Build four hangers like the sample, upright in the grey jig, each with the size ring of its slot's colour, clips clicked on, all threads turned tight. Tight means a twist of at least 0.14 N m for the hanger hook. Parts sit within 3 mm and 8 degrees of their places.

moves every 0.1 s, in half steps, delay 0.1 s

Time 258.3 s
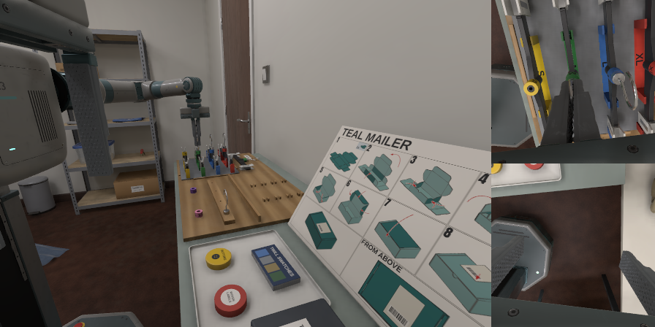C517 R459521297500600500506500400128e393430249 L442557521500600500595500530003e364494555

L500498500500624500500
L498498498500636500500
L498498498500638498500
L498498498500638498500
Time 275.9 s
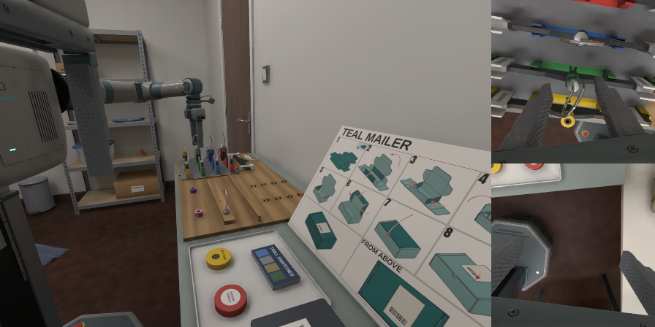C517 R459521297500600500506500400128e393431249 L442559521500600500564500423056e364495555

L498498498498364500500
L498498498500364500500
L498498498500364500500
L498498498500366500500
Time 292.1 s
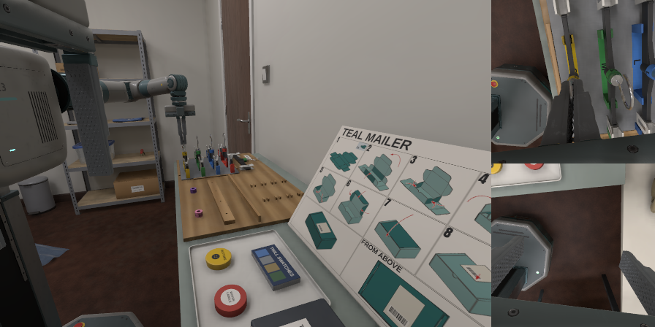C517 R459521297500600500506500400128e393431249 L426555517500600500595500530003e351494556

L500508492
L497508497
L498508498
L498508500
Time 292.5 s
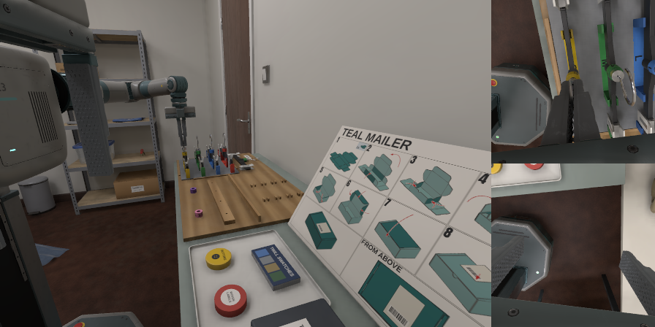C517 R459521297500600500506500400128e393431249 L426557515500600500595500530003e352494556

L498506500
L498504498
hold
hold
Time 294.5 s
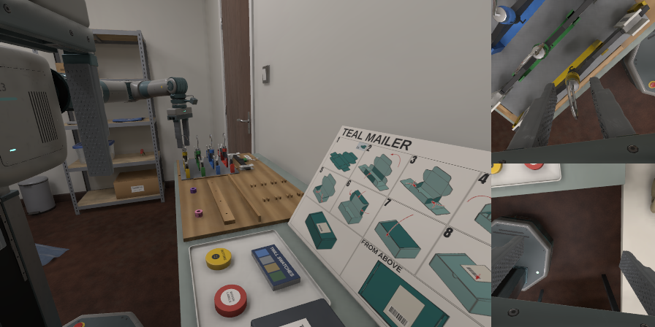C517 R459521297500600500506500400128e393431249 L426558515500600500467500405056e351494556

hold
L498500500500492500500
L498498500500456500500
L498498500500416498500
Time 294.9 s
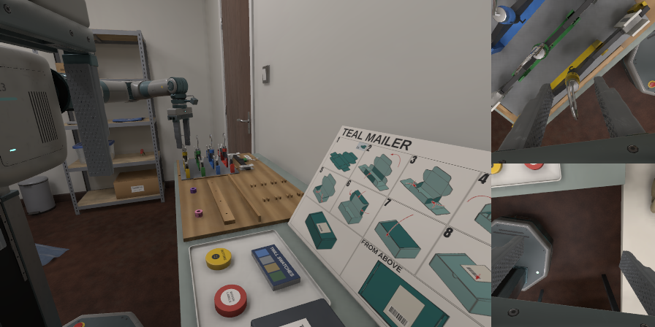C517 R459521297500600500506500400128e393431249 L427558515500600500470500405056e352494556

L498498498500384500500
L498498498500370500500
L498498498500366500500
L498498498500366500500
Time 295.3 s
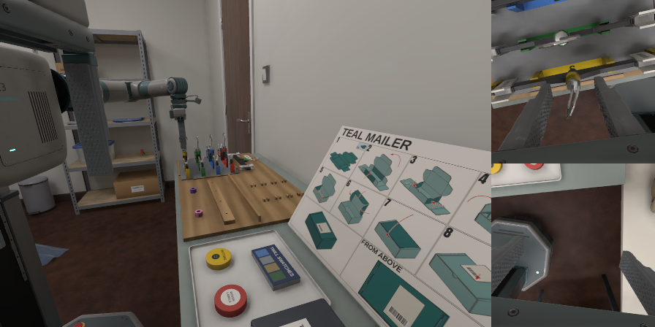C517 R459521297500600500506500400128e393431249 L426558515500600500533500406056e352494556

L498498498500366500500
L498498498500366500500
L500498498500364498500
L500498498500364498500
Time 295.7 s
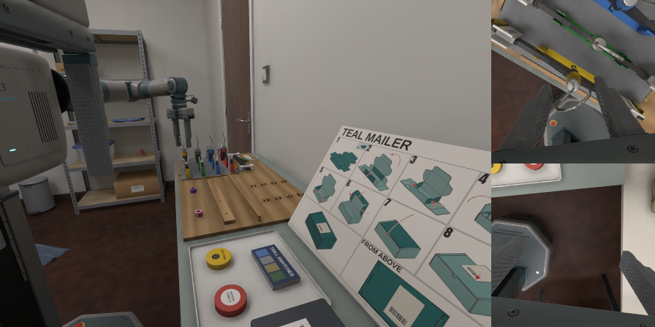C517 R459521297500600500506500400128e393431249 L426558515500600500590500455056e352493556

L498498498500366498500
L498498500498366500500
L498498500498366500500
L498498500498364500500
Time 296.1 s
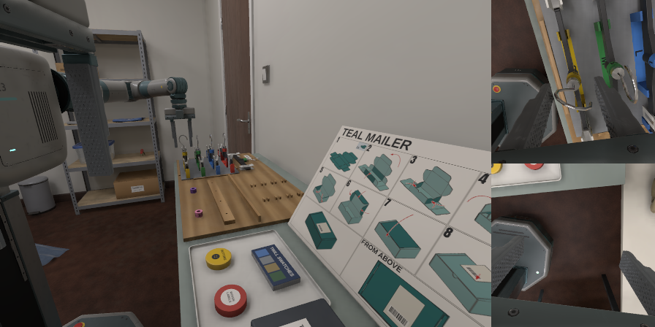C517 R459521297500600500506500400128e393431249 L426558515500600500595500531056e352493556

L498498498500366500500
L498498498500366500500
L498498498500366500500
L500498498500366500500
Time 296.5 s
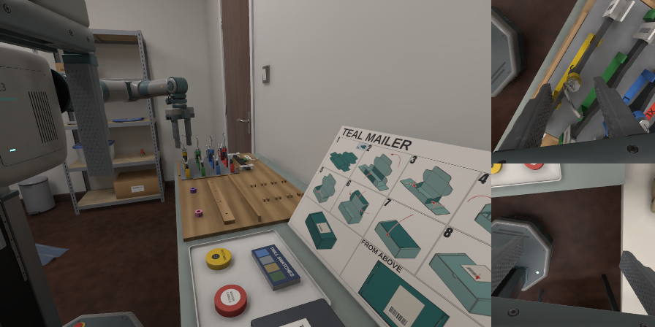C517 R459521297500600500506500400128e393431249 L426558515500600500546500589056e352493556

L500498500500364500500
L498498500500366500500
L498500500500366500500
L498498498500366500500
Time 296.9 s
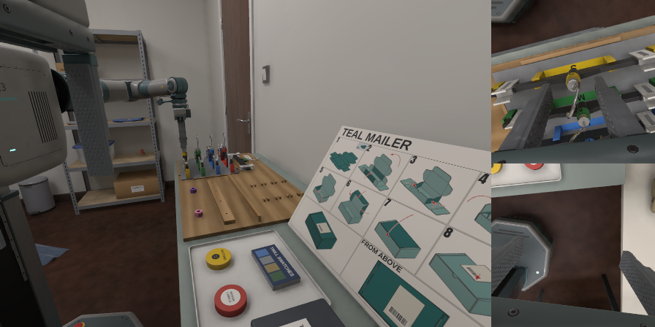C517 R459521297500600500506500400128e393431249 L427558516500600500470500595056e352493556

L498498498500364500500
L498498498500364500500
L498498498500366500500
L498498498500366500500
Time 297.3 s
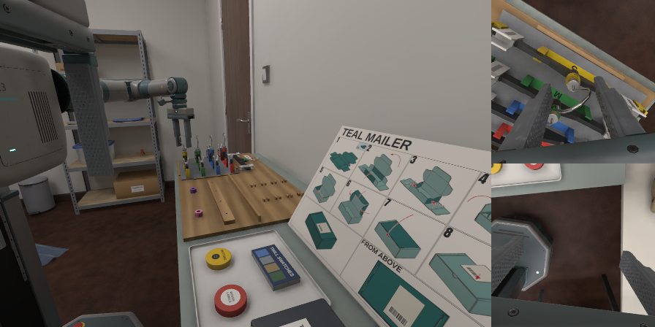C517 R459521297500600500506500400128e393431249 L427558516500600500412500547056e352493556

L498498498500366500500
L498498498500370500500
L498498498500392500500
L498498500500422500500
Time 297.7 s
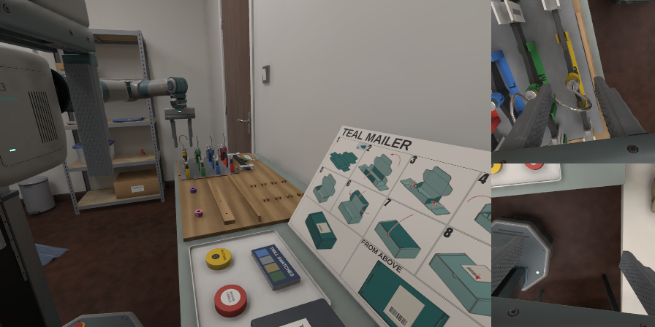C517 R459521297500600500506500400128e393431249 L426558515500600500404500473056e352493556

L498498500500456500500
hold
hold
L498498498500500500460
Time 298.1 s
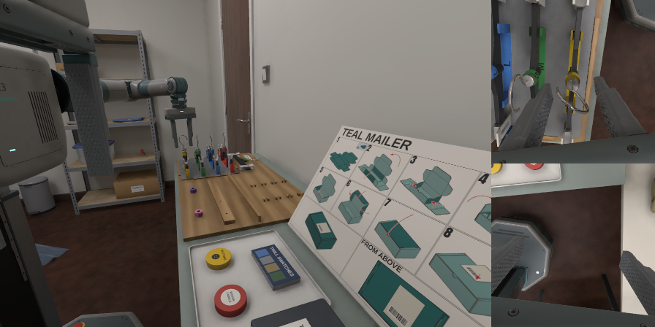C517 R459521297500600500506500400128e393431249 L426558516500600500414500448056e351493556

L498498498500500500460
L498498498500500500460
L498500498500500500484
hold
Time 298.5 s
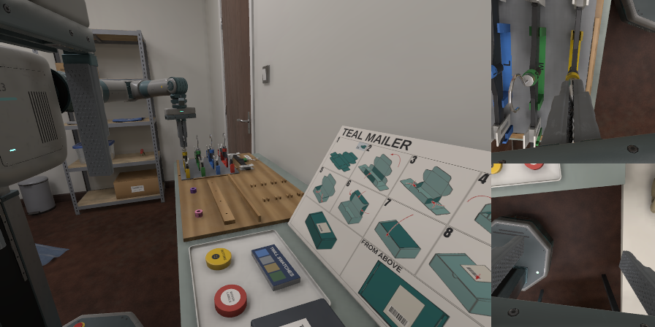C517 R459521297500600500506500400128e393431249 L426558516500600500414500448004e351493556

hold
hold
hold
L498500498500542500500
L498500498500586500500
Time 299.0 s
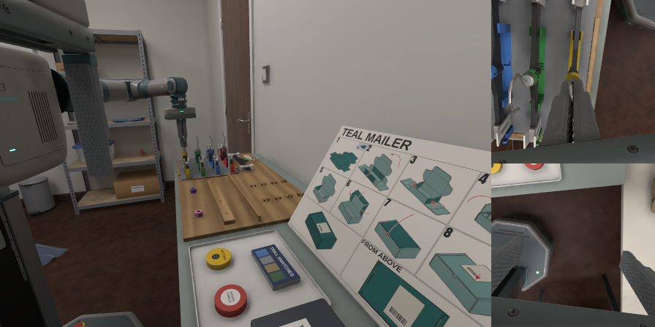C517 R459521297500600500506500400128e393431249 L426558516500600500414500449003e351493556

L498500498500622500500
L498500498500632500500
L500500498500634500500
L500500498500634500500
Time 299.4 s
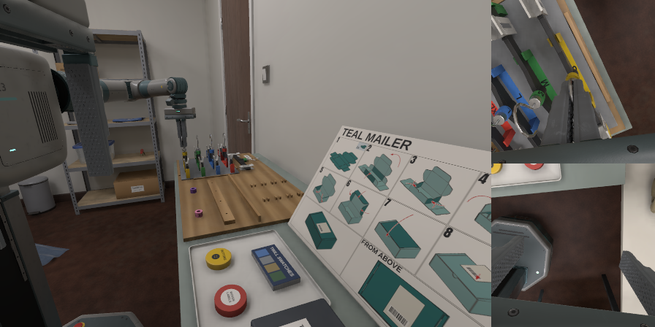C517 R459521297500600500506500400128e393431249 L426558516500600500401500512003e351493556

L500500498500636500500
L498500498500636500500
L498500498500636500500
L498500498500634500500
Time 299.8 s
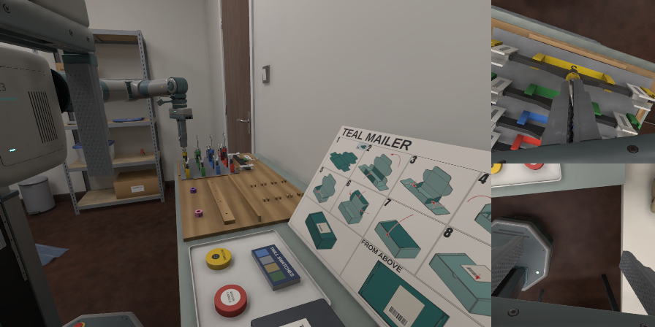C517 R459521297500600500506500400128e393431249 L427558516500600500438500578003e352493556

L498500498500634500500
L498500498500634500500
L498500498500634500500
L498500498500636500500
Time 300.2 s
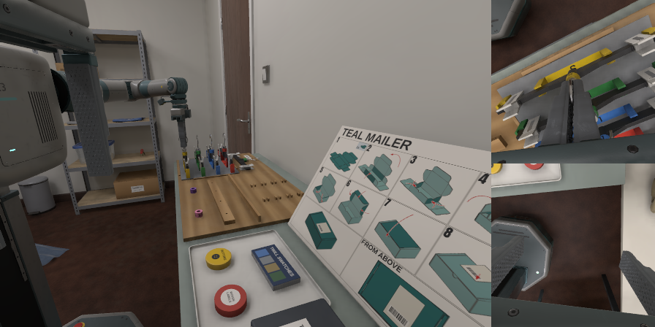C517 R459521297500600500506500400128e393431249 L427558516500600500510500599003e352493556

L498500498500636500500
L498500498500636500500
L498500498500634500500
L498500498500634500500
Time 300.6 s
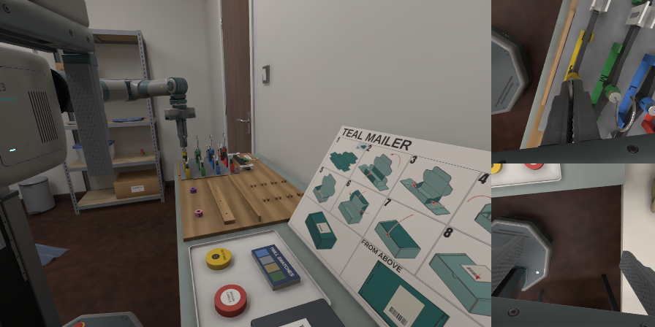C517 R459521297500600500506500400128e393431249 L426558516500600500577500563003e352492556

L498500498500634500500
L498500498500636500500
L498500498500636500500
L498500498500634500500
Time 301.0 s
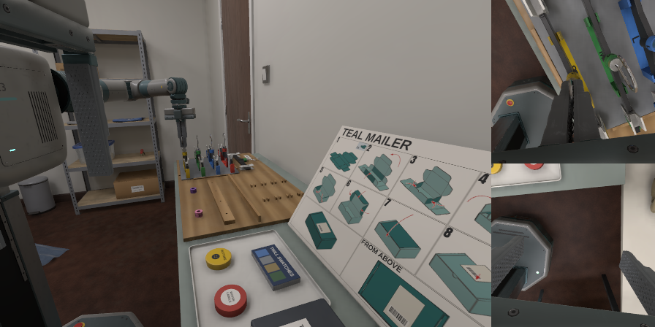C517 R459521297500600500506500400128e393431249 L426558515500600500600500491003e351492556

L498500498500634500500
L498500498500634500500
L498500498500636500500
L498500498500636500500
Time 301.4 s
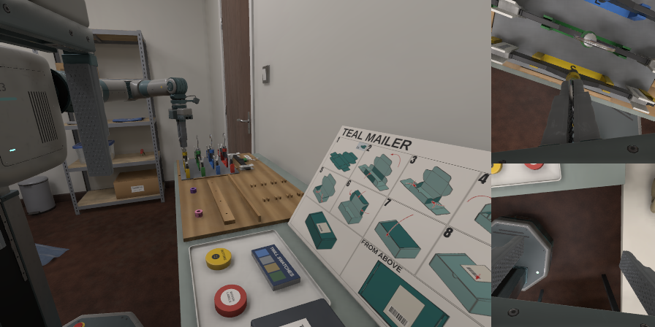C517 R459521297500600500506500400128e393431249 L426558516500600500565500424003e351492556

L498500498500636500500
L498500498500630500500
L498500498500606500500
L500500498500578500540
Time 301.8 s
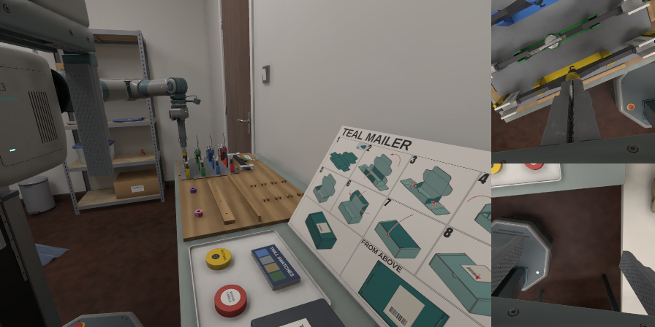C517 R459521297500600500506500400128e393431249 L426558516500600500494500400003e351492556

L500500498500544500540
L500500498500520500540
L498498500500506500517
hold
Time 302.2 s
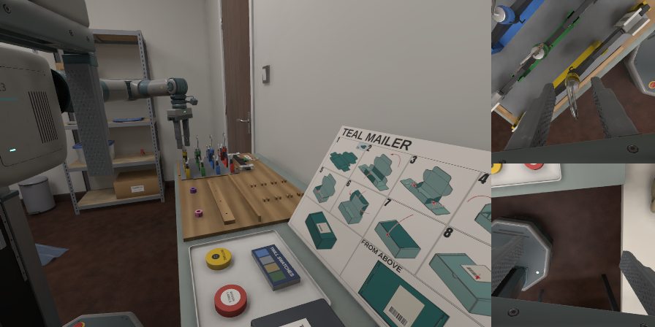C517 R459521297500600500506500400128e393431249 L426558515500600500468500405057e351492556

hold
L498498498500492500500
L498498498500456500500
L500498498500414500500
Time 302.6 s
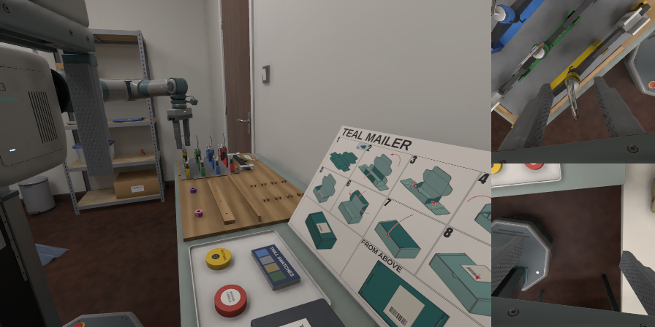C517 R459521297500600500506500400128e393431249 L426558516500600500470500405056e351492556

L500498498500384500500
L498498498500370500500
L498498498500366500500
L498498498500366500500
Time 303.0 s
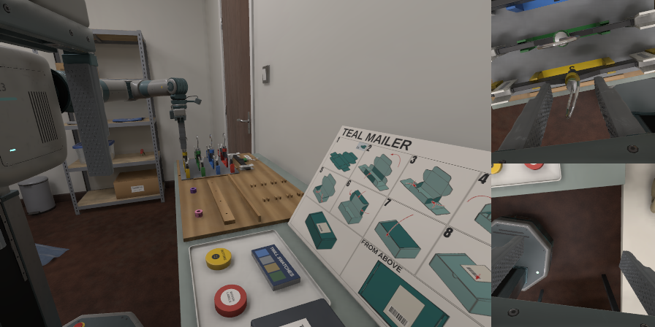C517 R459521297500600500506500400128e393431249 L426558515500600500533500406056e352492556

L498498498500366500500
L498498500500366498500
L498498500500366498500
L498498500500366498500
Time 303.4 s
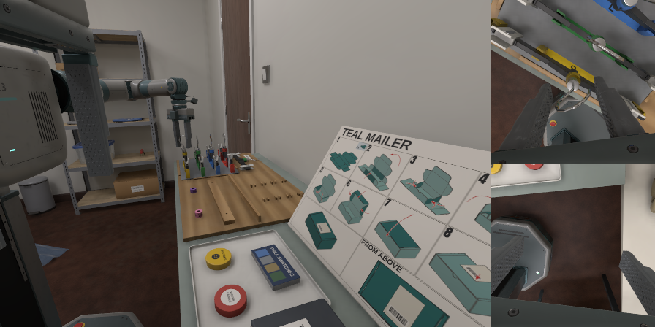C517 R459521297500600500506500400128e393431249 L426558515500600500590500456056e352492556

L498498498498366500500
L500498498498364500500
L500498498498364500500
L500498498500364500500
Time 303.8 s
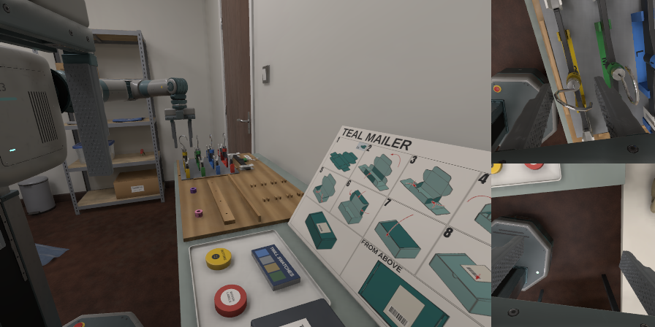C517 R459521297500600500506500400128e393431249 L426558515500600500595500531056e351492556

L498498498500366500500e504506501
L498498498500366500500
L498498498500366500500
L498498500500366500500
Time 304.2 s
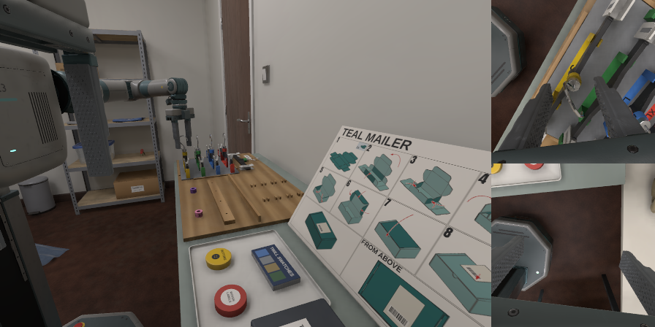C517 R459521297500600500506500400128e393431249 L427558515500600500546500589056e352492556

L498498500500366500500
L498500500500366500500
L498498500500364500500
L498498498500364500500
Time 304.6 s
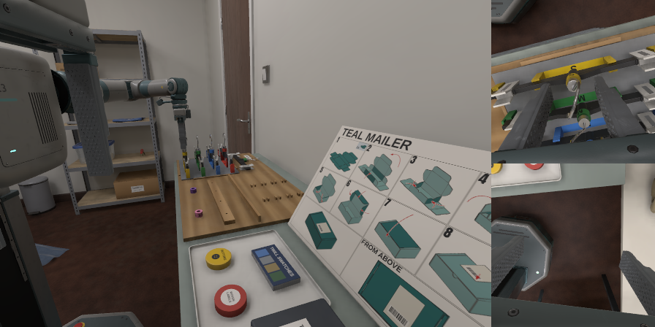C517 R459521297500600500506500400128e393431249 L426558515500600500470500595056e352492556

L498498498500366500500
L498498498500366500500
L498498498500366500500
L498498500500366500500
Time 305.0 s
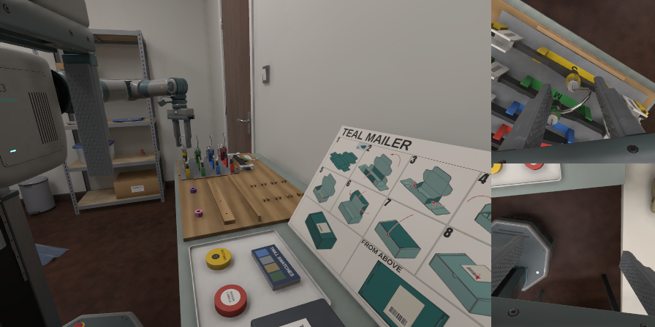C517 R459521297500600500506500400128e393431249 L426558515500600500412500547056e351492556

L498498500500366500500
L498498500500370500500
L498498498500392500500
L498498498500422500500
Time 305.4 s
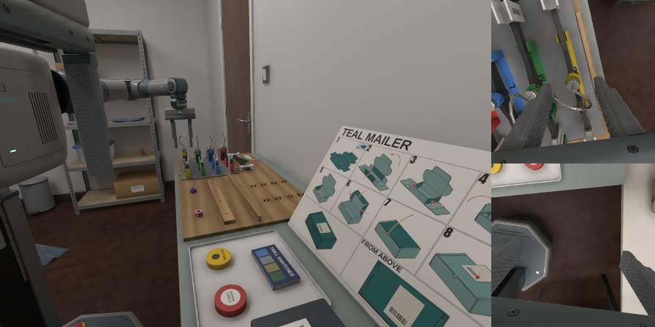C517 R459521297500600500506500400128e393431249 L426558516500600500404500473056e351492556

L498498498500456500500
hold
hold
L498498498500498500460
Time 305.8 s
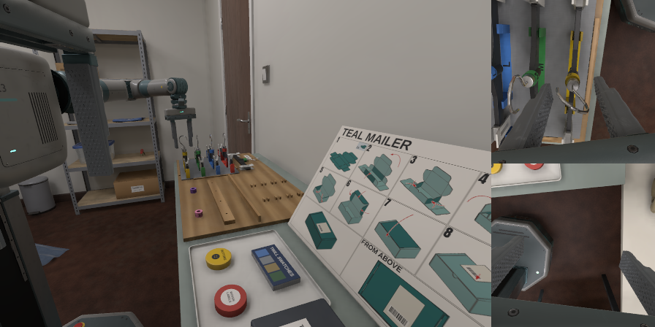C517 R459521297500600500506500400128e393431249 L426558516500600500414500449056e351492556

L498498498500500500460
L498498498500500500460
L498500498500500500476
hold
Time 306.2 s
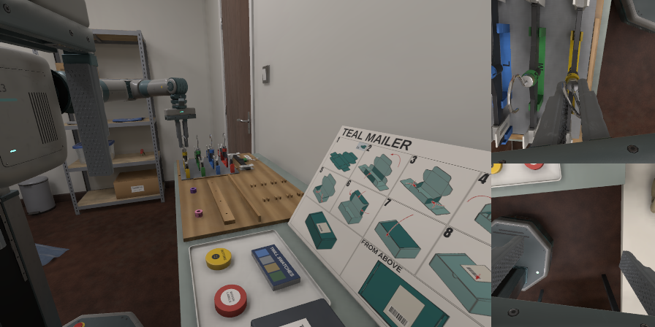C517 R459521297500600500506500400128e393431249 L426558515500600500414500448004e351492556

hold
hold
hold
L498500498500544500500
L498500498500588500500
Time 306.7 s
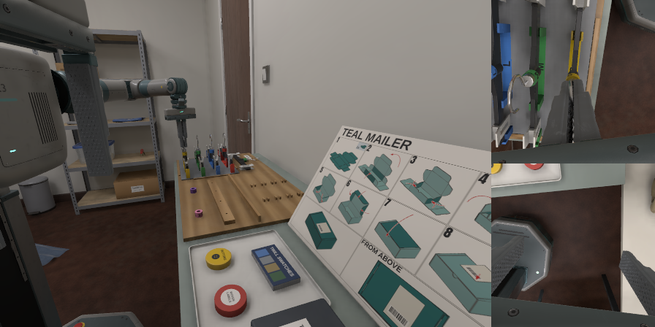C517 R459521297500600500506500400128e393431249 L426558516500600500415500448003e351492556

L498500498500622500500
L498500498500632500500
L500500498500634500500
L500500500500634500500
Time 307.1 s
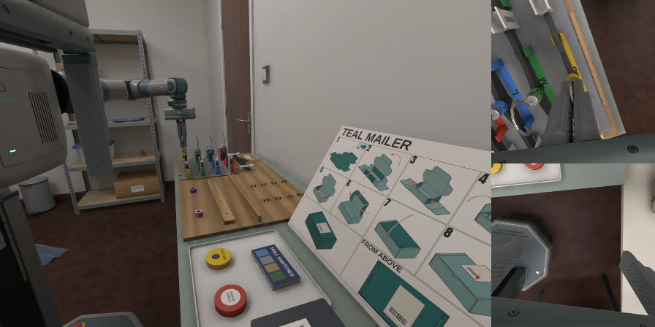C517 R459521297500600500506500400128e393431249 L426558515500600500400500503003e351492556

L500500500500634500500
L500500498500634498500
L500500498500634498500
L500500498500636498500
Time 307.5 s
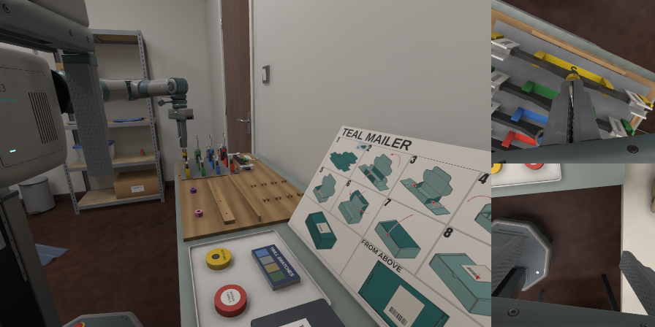C517 R459521297500600500506500400128e393431249 L426558516500600500430500572003e352492556

L500500498500636498500
L500500498500636498500
L500500498500634498500
L500500498500634498500
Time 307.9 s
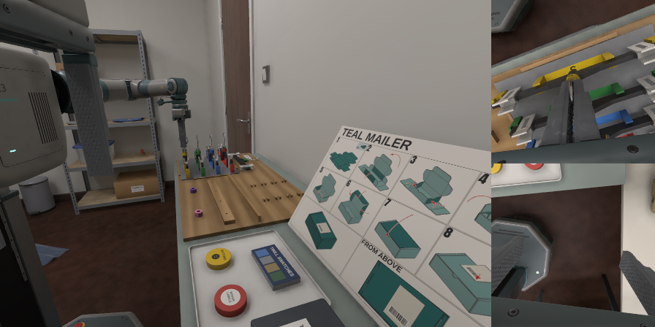C517 R459521297500600500506500400128e393431249 L426558516500600500501500600003e352492556

L500500498500634500500
L500500498500636500500
L499500496500636500500
L499500496500636498500
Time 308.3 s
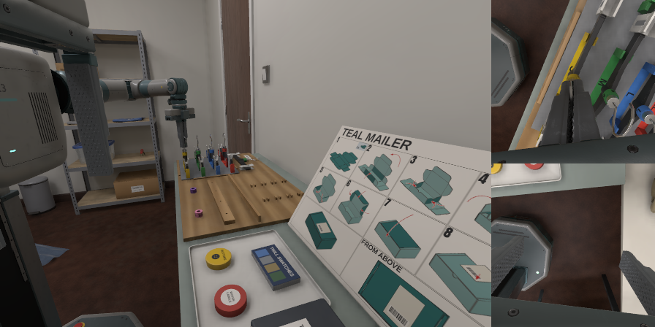C517 R459521297500600500506500400128e393431249 L426558516500600500571500571003e352492556

L499500496500634500500
L499500496500634500500
L497500497500634500500
L497500497500636500500
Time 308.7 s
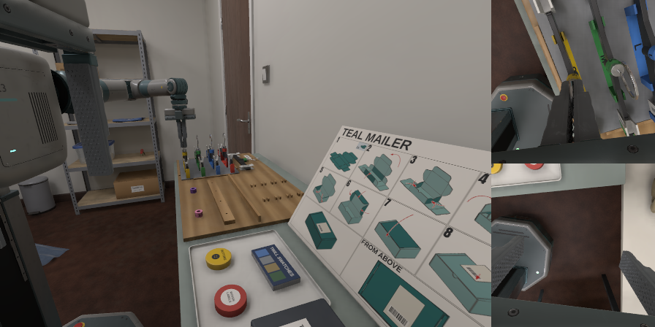C517 R459521297500600500506500400128e393431249 L427558516500600501600500501003e352492556

L497500497500636500500
L497500497500636500500
L497500497500634502500
L497500497500634502500
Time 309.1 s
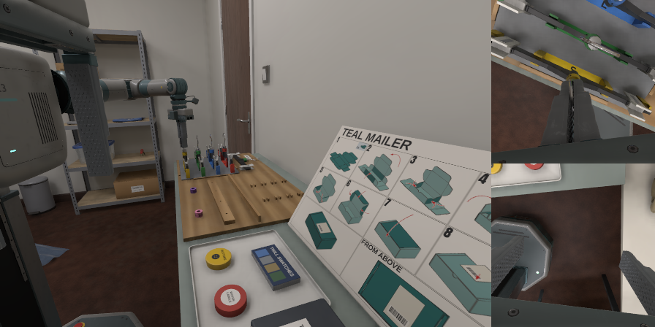C517 R459521297500600500506500400128e393431249 L427558516501600500572500430003e351491556

L497500497500634502500
L498500498500630500500
L496500499500608500500
L496500499500578500540
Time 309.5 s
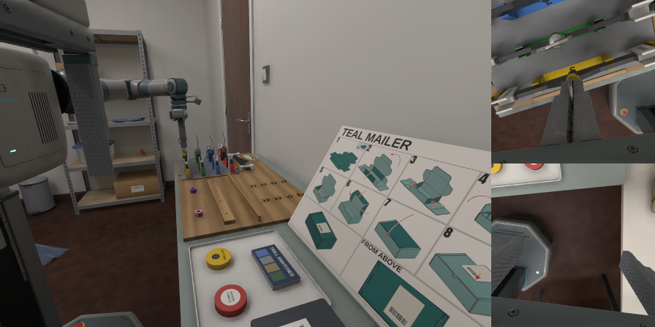C517 R459521297500600500506500400128e393431249 L427558516501600500503500400003e351491556

L498500498500544500540
L498500498500520500540
L498498500500506500520
hold
